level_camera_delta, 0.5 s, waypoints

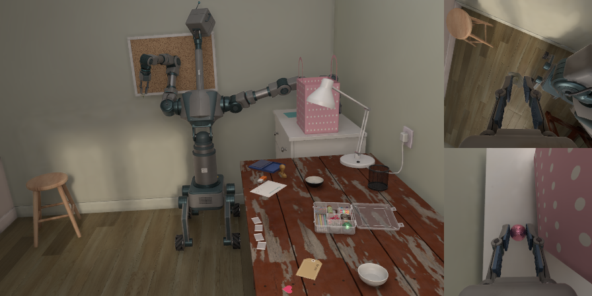R 697 591 2337, 0 82 -57, -100 0 0, 31. L -553 406 2495, -25 95 20, 92 17 35, 22. Base. Camera 731, -2 32 95, 100 7 0

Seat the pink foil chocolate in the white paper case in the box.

R498490526500500500495 L500500499500501500499 B500500501
